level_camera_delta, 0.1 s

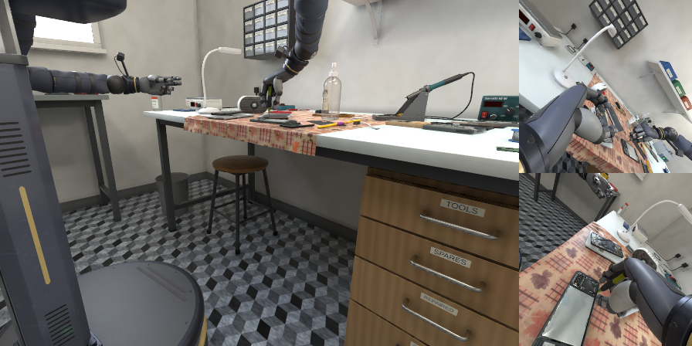R 38 40 971, -12 99 9, -71 -15 69, 23, tips 15 29 124, 24 67 126, 6 66 125, -10 41 62, -22 39 56. L -338 -49 1104, 95 0 -33, -33 0 -95, 35, tips 15 -22 124, 24 -72 125, 6 -72 125, -10 -40 66, -22 -39 59. Base. Camera 856, 0 29 96, 100 0 0

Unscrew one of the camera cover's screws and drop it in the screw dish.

R500509499499507500501t500500500i500499500m500500500r500500502l501499502 L501501501500500500499t500500500i500500500m500500500r500500500l500500499 B500500500
